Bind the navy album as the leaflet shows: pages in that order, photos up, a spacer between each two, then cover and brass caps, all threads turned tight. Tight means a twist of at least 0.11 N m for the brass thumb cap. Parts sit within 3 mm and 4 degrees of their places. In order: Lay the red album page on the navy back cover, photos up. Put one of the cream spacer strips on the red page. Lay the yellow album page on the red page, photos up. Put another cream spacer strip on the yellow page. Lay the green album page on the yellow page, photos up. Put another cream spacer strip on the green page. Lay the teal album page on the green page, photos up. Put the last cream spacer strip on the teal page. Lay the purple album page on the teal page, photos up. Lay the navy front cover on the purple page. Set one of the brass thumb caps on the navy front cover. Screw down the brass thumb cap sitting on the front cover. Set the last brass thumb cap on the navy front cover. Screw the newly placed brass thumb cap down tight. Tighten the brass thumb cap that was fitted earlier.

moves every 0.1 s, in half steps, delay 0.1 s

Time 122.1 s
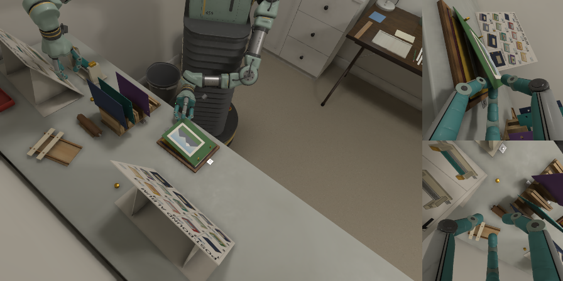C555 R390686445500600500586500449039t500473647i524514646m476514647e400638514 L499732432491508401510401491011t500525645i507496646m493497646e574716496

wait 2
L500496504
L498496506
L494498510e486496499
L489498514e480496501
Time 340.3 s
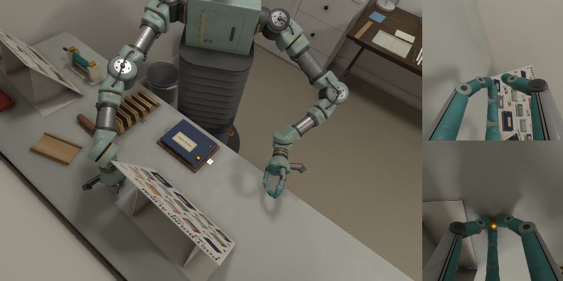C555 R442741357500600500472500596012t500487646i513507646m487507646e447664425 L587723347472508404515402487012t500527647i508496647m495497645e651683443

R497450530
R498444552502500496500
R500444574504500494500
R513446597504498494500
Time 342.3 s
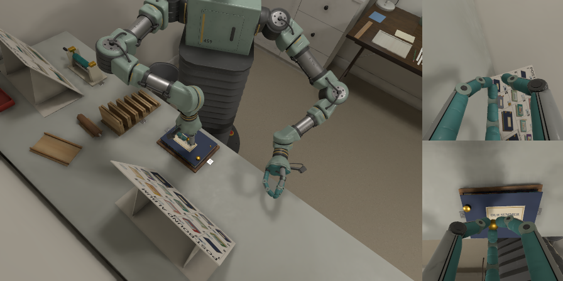C555 R510718399504600503468499595012t500487646i513507646m487507646e441647426 L587723347472508404515402487012t500527647i508496647m495497645e651683443

R619516522496498504500
R589524518498498504500
R559532513498498502500
R532530508
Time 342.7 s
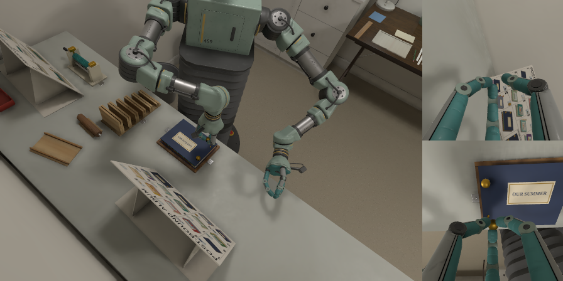C555 R528721402501600501467499594012t500487646i513507646m487507646e459648420 L587723347472508404515402487012t500527647i508496647m495497645e651683443

R514528507
R504518504498500500500
hold
hold
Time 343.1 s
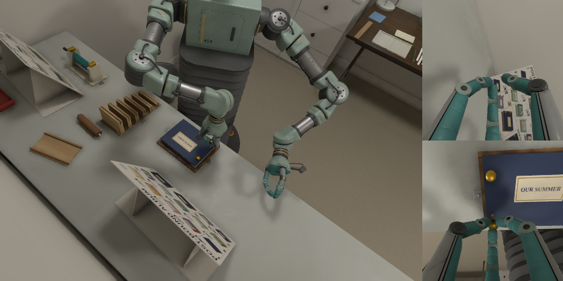C555 R531725402501600500467500594012t500487646i513507646m487507646e463651420 L587723347472508404515402487012t500527647i508496647m495497645e651683443

hold
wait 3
R496498500
R496498498
hold
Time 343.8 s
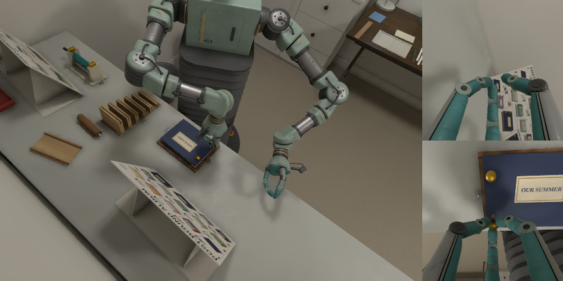C555 R531725402501600500467500594012t500487646i513507646m487507646e463652420 L587723347472508404515402487012t500527647i508496647m495497645e651683443

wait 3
R498498502
R498502502
R498506502
R498510502
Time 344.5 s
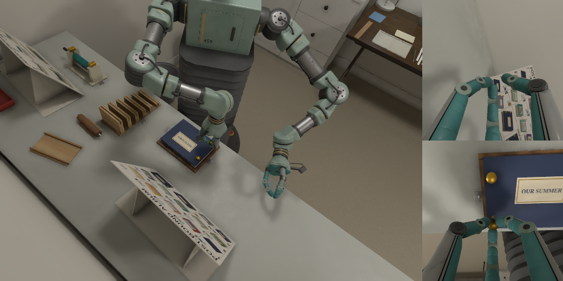C555 R530726402501600500467500594012t500487646i513507646m487507646e463652420 L587723347472508404515402487012t500527647i508496647m495497645e651683443

R500510502
R500510502
R500510502
R500510502i487495494m512492493
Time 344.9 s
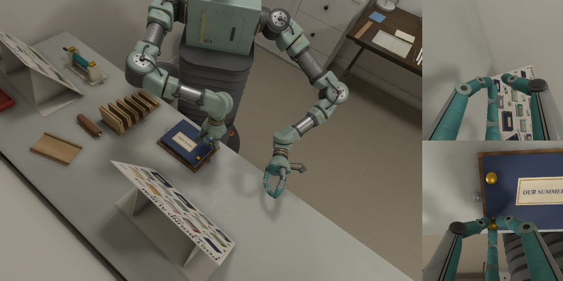C555 R530727401501600500467500594012t500487646i513507646m487507646e464653420 L587723347472508404515402487012t500527647i508496647m495497645e651683443

R500510502
R500510502
R498510502
R498510502
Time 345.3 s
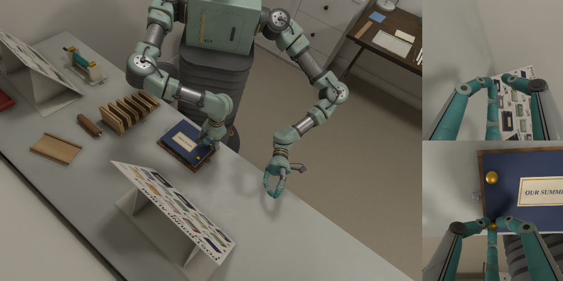C555 R531729401501600500467500594012t500487646i513508646m487507646e464654420 L587723347472508404515402487012t500527647i508496647m495497645e651683443

R498512502
R498512504
R498510504
R498506502
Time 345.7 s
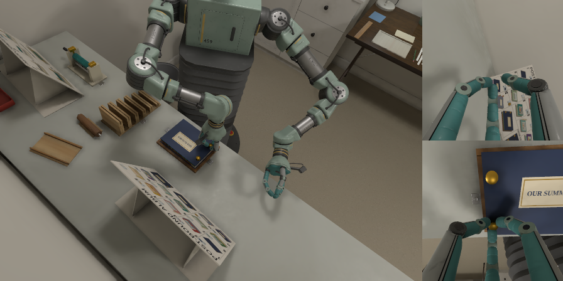C555 R531732402501600500467500594012t500487646i512508646m487507646e464656420 L587722347472508404515402487012t500527647i508496647m495497645e651683443

hold
Ri488493493
R498498502
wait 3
Rm513493493
hold
R498498502500504500500
R498498502500518500500
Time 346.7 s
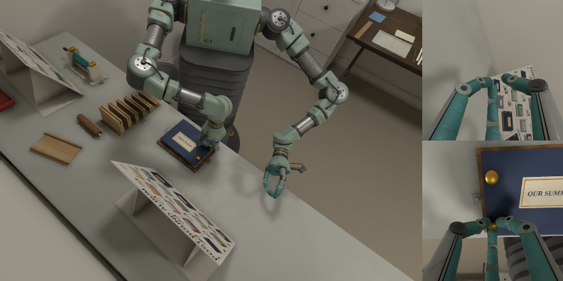C555 R531732402501600500467500594012t500487646i512508646m487507646e464656420 L587723347472508404515402487012t500527647i508496647m495497645e651683443

R498498502500542500500
R498498502500582500500
R498498502500616500500
R498498502500640500500
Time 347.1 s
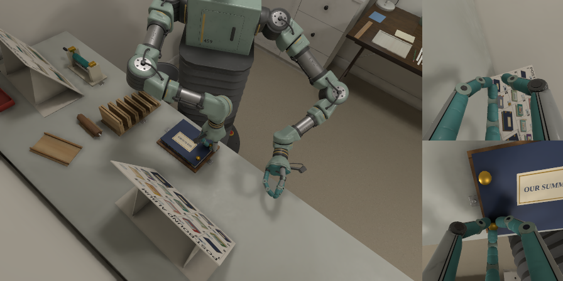C555 R531732402501600500484500599012t500487646i513507646m487508646e464657420 L587723347472508404515402487012t500527647i508496647m495497645e651683443

R498500502500652500500
R500498502500656500500
R500498502500658500500
R500498502500658500500
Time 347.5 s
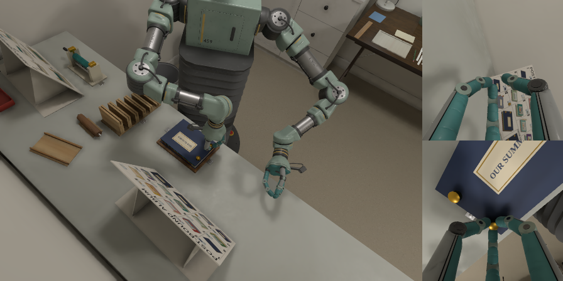C555 R530732402500600500556500583012t500487646i513507646m488508646e463663421 L587722347472508404515402487012t500527647i508496647m495497645e651683443

R500498502500658500500
R500498502500658500500
R500498502500654500500
R500498502500640500500
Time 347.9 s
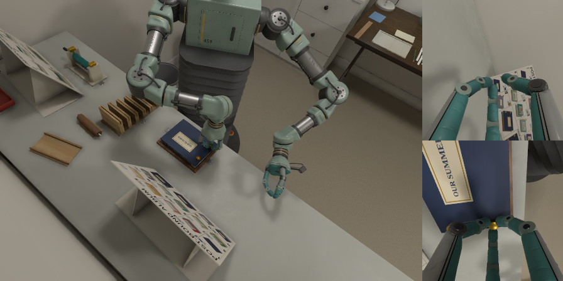C555 R530732402500600500599500514012t500487646i514507646m488508646e463670422 L587722347472508404515402487012t500527647i508496647m495497645e651683443

R500498500500618500500
R500498500500578500500i486496494
hold
hold
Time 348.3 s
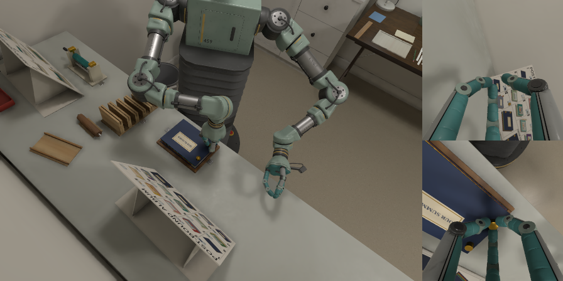C555 R530732402500600500586500449012t500487646i514507646m488508646e464676424 L587722347472508404515402487012t500527647i508496647m495497645e651683443

hold
hold
hold
R500498500498492500500t500506497i491497496m508495496
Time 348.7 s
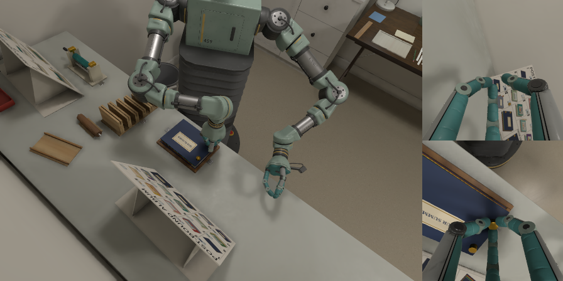C555 R530732402500600501582500443012t500487646i514507646m488507646e464676424 L587722347472508404515402487012t500527647i508496647m495497645e651683443

R500498502498482500500t500502499i498499499m502499499
R500498502500468500500t500499500i501501500m499501500
R500498504500452500500t500498500i502501500m498502500
R500498504500420498500t500497500i503502500m497502500
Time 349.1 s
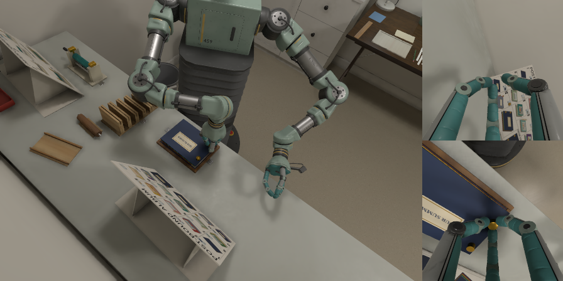C555 R530732402500600500587500451015t500485646i515507646m487508646e464676424 L587723347472508404515402487012t500527647i508496647m495497645e651683443

R500498504500388498500t500497500i503502500m497502500
R498496504500362498500t500497500i502501500
R498496502500350500500i501501500
R498496502498344500500t500498500m499501500
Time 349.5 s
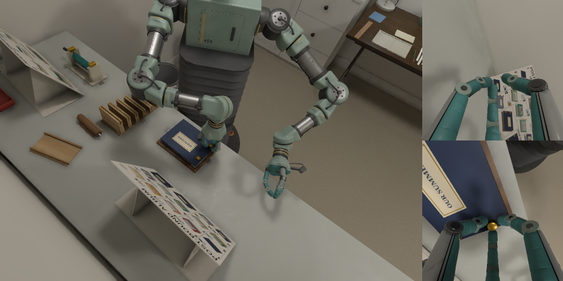C555 R531732402500600500600500506022t500481646i517509646m484510646e463671423 L587723347472508404515402487012t500527647i508496647m495497645e651683443

R498498502498342500500
R498498502500342500500t500499500i500501500m499500500e504460492
R498496502500342500500
R498496502500344498500
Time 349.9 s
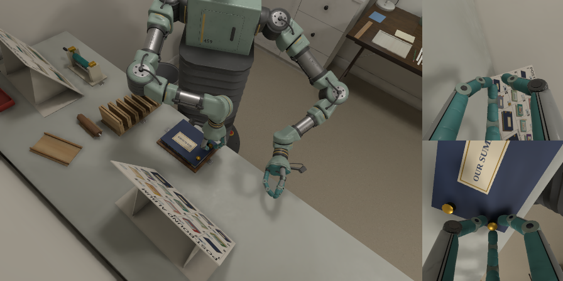C555 R531732402500600500563500578024t500480646i517510646m483510646e463664421 L587722347472508404515402487012t500527647i508496647m495497645e651683443

R498496502500344498500
R498498504500344498500
R498498504500342500500
R498498504500342500500
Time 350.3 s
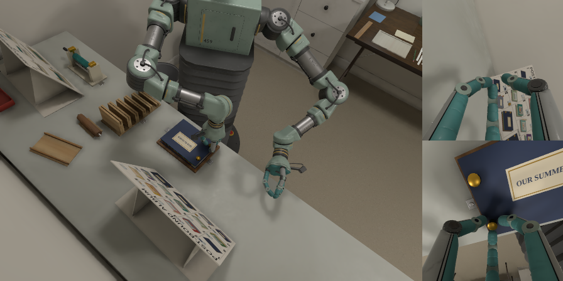C555 R531732402500600500485500599024t500480646i517510646m483510646e464658420 L587723347472508404515402487012t500527647i508496647m495497645e651683443

R498496502498342500500
R498496502498342498500
R500496502500342498500
R498498502500342500500
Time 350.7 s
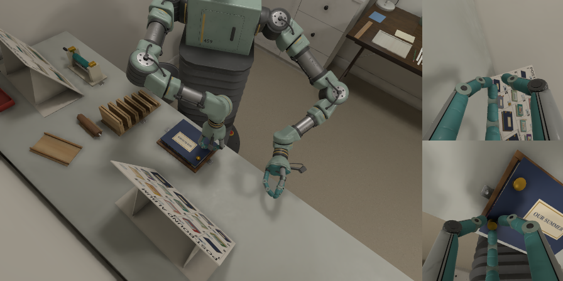C555 R530732402500600500417500555024t500480646i517510646m483510646e465651419 L587723347472508404515402487012t500527647i508496647m495497645e651683443

R498498502500342500500
R498498502498342500500
R498498502500342498500
R498496502500342500500
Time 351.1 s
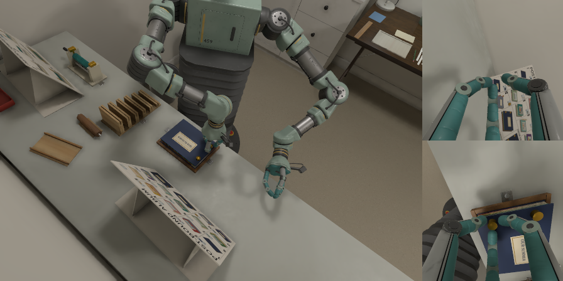C555 R530732402500600500403500475024t500480646i517510646m483510646e467646419 L587723347472508404515402487012t500527647i508496647m495497645e651683443

R498496502500344500500
R498496502500344500500
R498498502500344498500
R500498502500342498500
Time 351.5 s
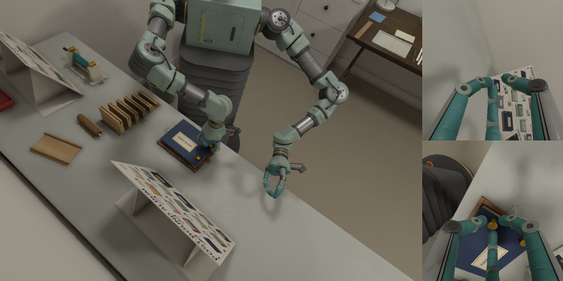C555 R530732402500600500453500412024t500480646i517510646m483510646e469642419 L587723347472508404515402487012t500527647i508496647m495497645e651683443

R500498502500344498500
R500498504500362500500
R498498504498386500500
R498496502498426500500
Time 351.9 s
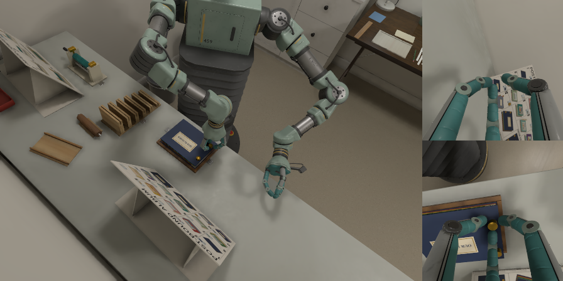C555 R531732402500600501522500402024t500480646i517510646m483510646e471639419 L587723347472508404515402487012t500527647i508496647m495497645e651683443

R498496502
R498496502500484500500
hold
hold
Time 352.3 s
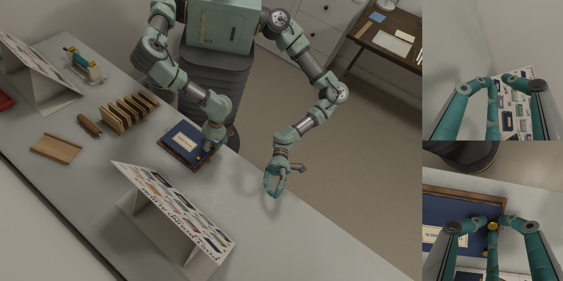C555 R531732402500600500552500415024t500480646i517510646m483510646e471638419 L587723347472508404515402487012t500527647i508496647m495497645e651683443

hold
R498498504500508500500t500504500i497498500m503498500
R498498504500516500500t500505500i496498500m504498500
R498498504500530500500t500505500
R498498502500546500500t500505500i496498500m504498500
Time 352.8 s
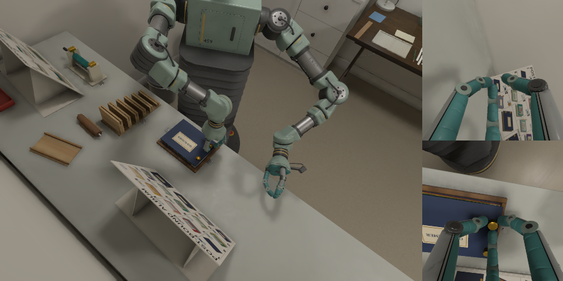C555 R531732402500600500550500413020t500483647i516509646m484509646e471638419 L587723347472508404515402487012t500527647i508496647m495497645e651683443

R498498502500578500500t500505500i496498500m504498500
R500498502500612500500t500501500i499500500m501499500
R500498502500638500500t500504498i494497497m505496497e488526499
R498498502500650500500t500508495i489494493m510493493
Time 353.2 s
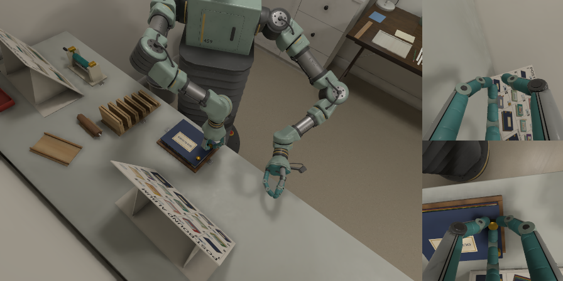C555 R531732402500600500518500402015t500486647i514508647m487509647e471639419 L587722347472508404515402487012t500527647i508496647m495497645e651683443

R498498502500656500500t500511494i486493492m513491492
R498496502500658500500
R498496502500658500500i487495493m511492493
R498496504500658500500
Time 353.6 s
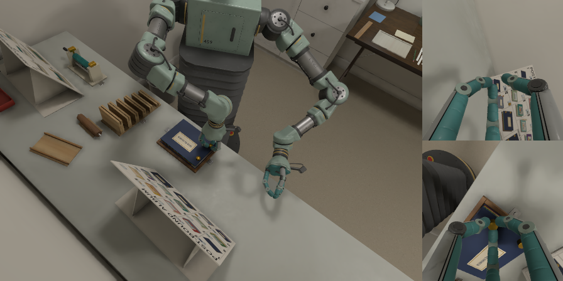C555 R531732402500600501450501413013t500486646i513506646m488508646e469643419 L587723347472508404515402487012t500527647i508496647m495497645e651683443

R498496504500658500500
R498496502500658500500
R498496502500658500500
R498498502500658500500
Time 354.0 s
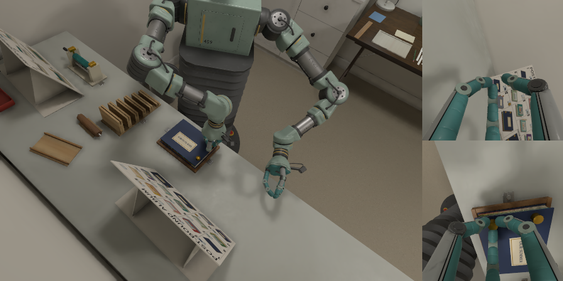C555 R531732402501600500401501489013t500486646i513506646m488508646e467646419 L587723347472508404515402487012t500527647i508496647m495497645e651683443

R498496504500658502500e494542502
R498496504500658502500
R498496504500658500500i487496493m511491493
R498498502500658500500
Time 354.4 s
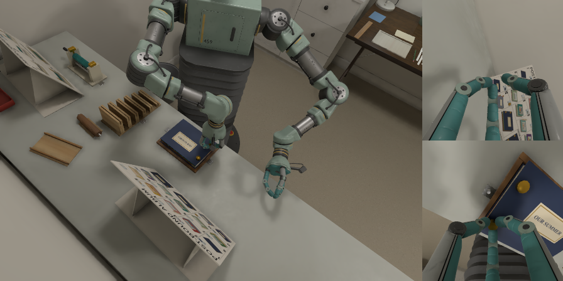C555 R531732402500600500425500566013t500486646i513507646m488508646e465652419 L587722347472508404515402487012t500527647i508496647m495497645e651683443

R498498502500658500500
R500496502500658500500
R500496502500658500500
R500496504500658500500
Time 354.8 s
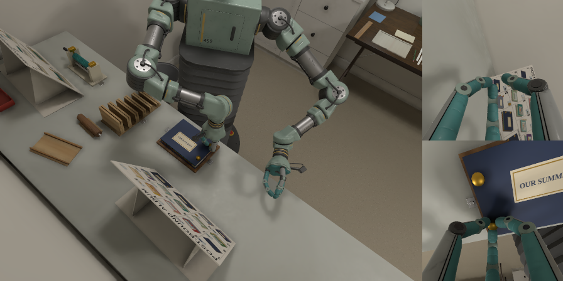C555 R531732402500600500499500600012t500486646i512507646m487507646e464658420 L587723347472508404515402487012t500527647i508496647m495497645e650683443

R498496502500658500500
R498496502500658500500
R498496502500658500500
R498496502500658500500
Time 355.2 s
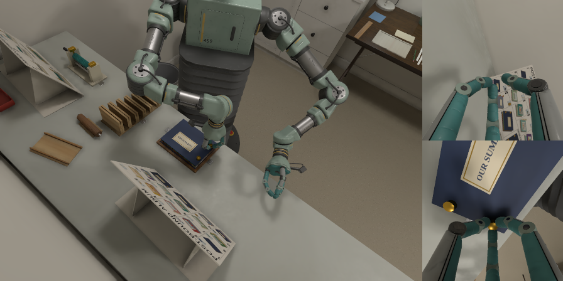C555 R531732402500600500573500568013t500487646i512507646m487507646e463665421 L587723347472508404515402487012t500527647i508496647m495497645e650683443

R500496504500658500500
R500496502500652500500
R500496502500624500500
R500496502500592500500
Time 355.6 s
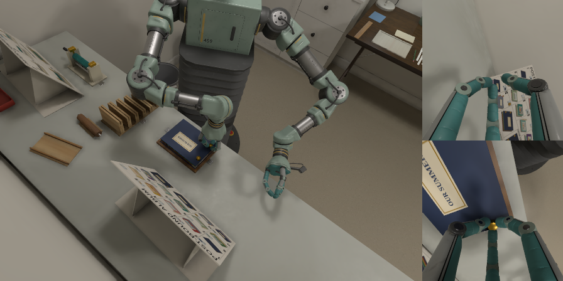C555 R531732402500600500600500491012t500487646i512507646m487507646e463672423 L587723347472508404515402487012t500527647i508496647m495497645e650683443

R498496502500554500500i488494494m512491493
hold
hold
hold
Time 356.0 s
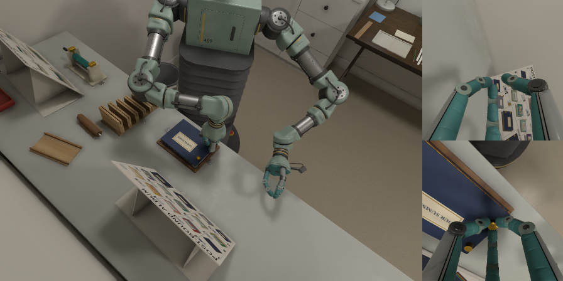C555 R531732402500600500589500454013t500486646i512507646m487507646e464675424 L587723347472508404515402487012t500527647i508496647m495497645e650683443

hold
hold
R498496502500492500500t500505498i494497497m506495497
R498496502500484500500t500499500i499500500m501500500
R498496502500470500500t500498500i501501500m499501500
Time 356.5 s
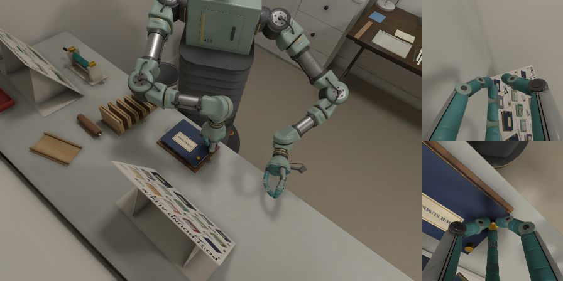C555 R531732402500600500588500453013t500486646i512507646m487507646e464675424 L587723347472508404515402487012t500527647i508496647m495497645e650683443

R498498502500454500500t500497500i502501500m498501500
R498498502500422500500t500497499i503502499m497502499
R498498502500388498500t500497500i503501500
R498496502500362498500t500497500m498501500
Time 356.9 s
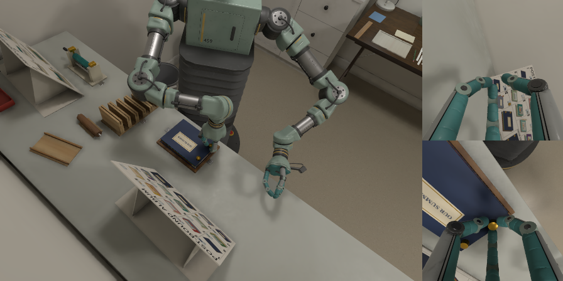C555 R531732402500600500596500473018t500483646i515509646m485509646e463673423 L587723347472508404515402487012t500527647i508496647m495497645e650683443

R498498504500350498500
R500496504498344500500i501501500
R500498504498344500500t500499500i501501500m499501500
R500496502500342500500
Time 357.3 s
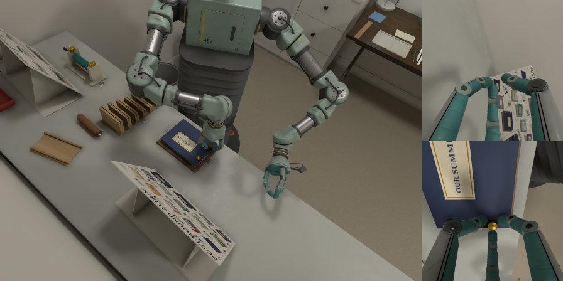C555 R530732402500600500589500545023t500480646i517509646m483510646e463666422 L587723347472508404515402487012t500527647i508496647m495497645e650683443

R498498502500344500500
R498496502500342500500
R498498502500342498500
R498498504500342498500
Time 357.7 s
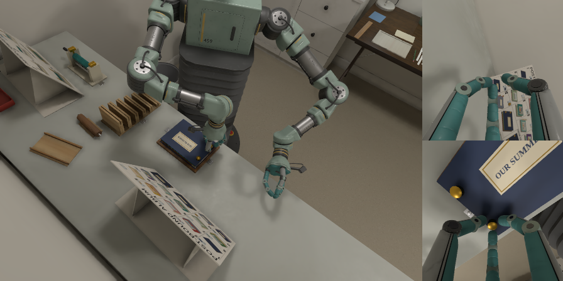C555 R531732402500600500526500596025t500480646i517510646m482510646e464659420 L587723347472508404515402487012t500527647i508496647m495497645e650683443

R498498502500342498500
R498496502498344500500
R498496502498344500500
R498496502498342500500
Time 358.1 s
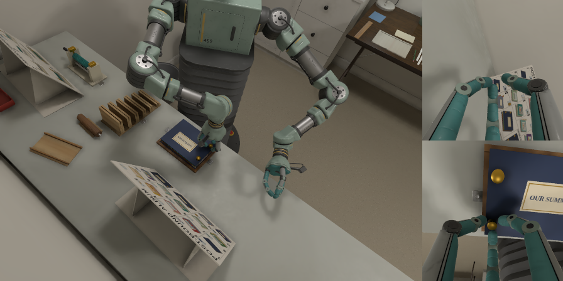C555 R531732402500600500446500584025t500480646i517510646m482510646e465653419 L587723347472508404515402487012t500527647i508496647m495497645e650683443

R498498502500342500500
R498498502500342500500e512478499
R498496502500342500500
R498496504500342498500
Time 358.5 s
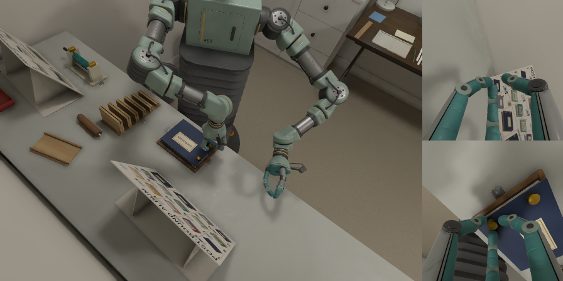C555 R531732402500600500404500527025t500480646i517510646m482510646e467647419 L587723347472508404515402487012t500527647i508496647m495497645e650683443

R498496504500342500500
R500498502500342498500
R500498502500342500500
R498498502500344500500
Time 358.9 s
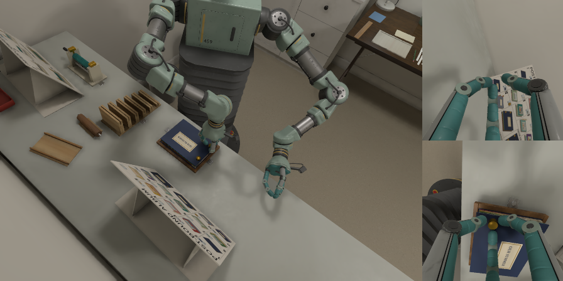C555 R531732402500600500415500447025t500480646i517510646m482510646e468644419 L587723347472508404515402487012t500527647i508496647m495497645e651683443

R498498502500344500500
R498496502500342498500
R498496502500346498500
R498496502500362498500
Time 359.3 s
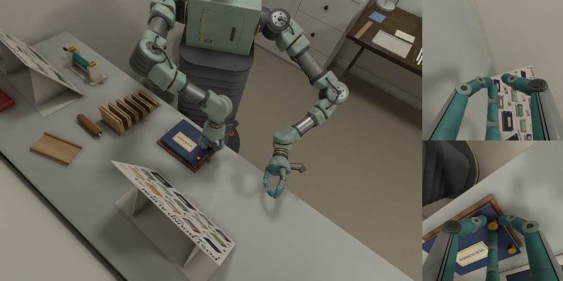C555 R531732402500600500493500400025t500480646i517510646m482510646e470640419 L587723347472508404515402487012t500527647i508496647m495497645e651683443

R498498504498388500500
R498498502498426500500
R498498504498458500500
R498498502
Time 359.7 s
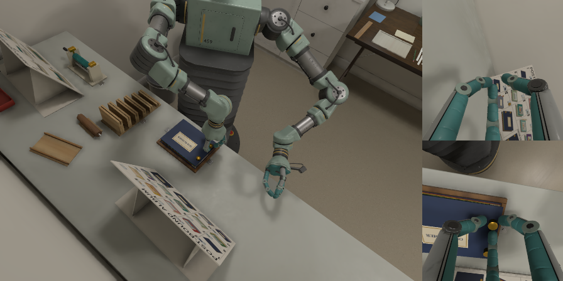C555 R531732402500600500555500416025t500480646i517510646m482510646e471638419 L587723347472508404515402487012t500527647i508496647m495497645e651683443

R498498502500494500500
hold
hold
R500498504500508500500t500504500i497498500m502498500
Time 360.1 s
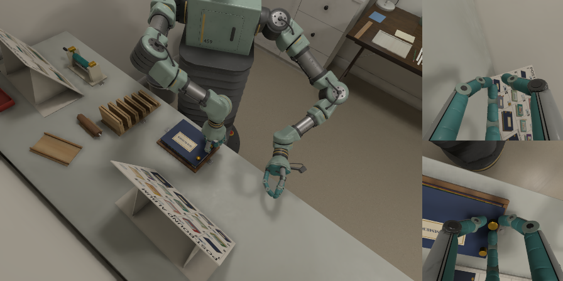C555 R531732402500600500561500421025t500480646i517510646m482510646e471638419 L587723347472508404515402487012t500527647i508496647m495497645e651683443

R500498504500518500500i496498500m503498500
R500498504500530500500t500504500
R498496504500546500500t500504500i496498500m503498500
R498496502500578500500t500504500i496498500m503498500
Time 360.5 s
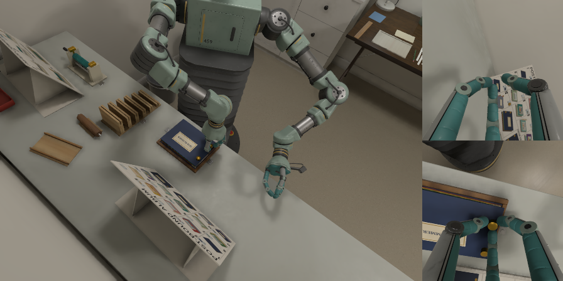C555 R531732402500600500555500417018t500483646i514509646m484509646e472638419 L587723347472508404515402487012t500527647i508496647m495497645e651683443

R498496502500612500500t500504500i496498500m504498500
R498498502500638500500t500501499i498499498m502499499
R498498502500650500500t500505497i492496495m506496496
R498498502500656500500t500509495i487494492m511492493
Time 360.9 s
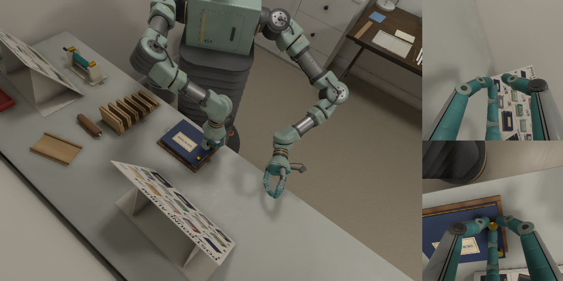C555 R531732402500600500509500400015t500485647i514507647m486509647e471639419 L587723347472508404515402487012t500527647i508496647m495497645e651683443

R498498502500658500500t500510495i485494492m512492493
R498496504500658500500
R498496504500658500500m511492494
R498496504500658500500
